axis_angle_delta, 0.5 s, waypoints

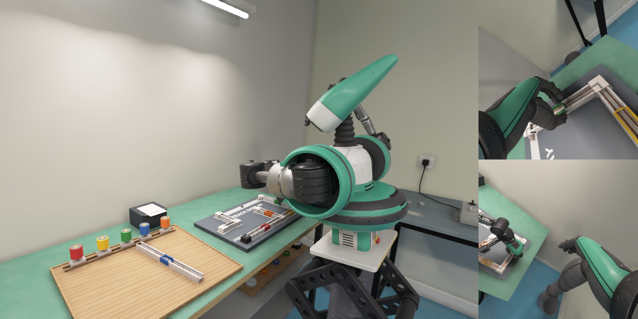R 329 -400 1265, 0 0 -100, 100 0 0, 96, tips 15 -12 123, 21 106 124, 4 106 125, -13 107 122, -28 104 102. L 430 -278 869, 3 5 -100, 0 100 5, 28, tips 15 -25 124, 24 -69 125, 6 -69 125, -10 -41 61, -22 -40 55. Base. Camera -231 833 1351, 64 -74 -21, -75 -66 3

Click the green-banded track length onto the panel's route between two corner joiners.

right position: 0.0 0.0 0.0
left position: 1.6 2.1 0.5; rotation: -0.90 0.43 0.00 2.7; gripper: 2.9; thumb: 0.0 0.0 0.0; index: 0.0 0.0 0.0; middle: 0.0 0.0 0.0; ring: 0.0 0.0 0.4; little: 0.0 0.0 0.3
base: 0.0 0.0 0.0
